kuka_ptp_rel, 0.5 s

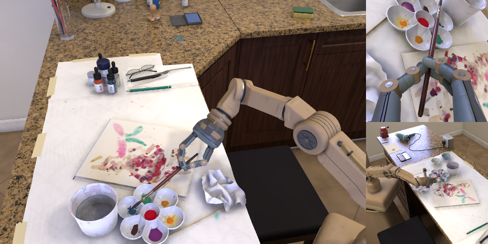R joints 14 58 42 23 102 -70, 513 79 66, 18 79 -58, 91 9 41, 0, tips 0 -6 121, 10 1 121, -10 7 123. Torso joints 382. Camera 179 556 688, 44 -63 -64, -82 -58 0

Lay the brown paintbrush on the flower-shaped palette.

PTP_REL {A1 -3.89, A2 5.69, A3 -2.94, A4 1.10, A5 -1.91, A6 -1.86}
GRIP(0.2)
SET_thumb({thumb_x 0.0, thumb_y 0.4, thumb_z 0.1})
SET_index({index_x 0.0, index_y -0.2, index_z -0.1})
SET_middle({middle_x 0.0, middle_y -0.3, middle_z 0.6})
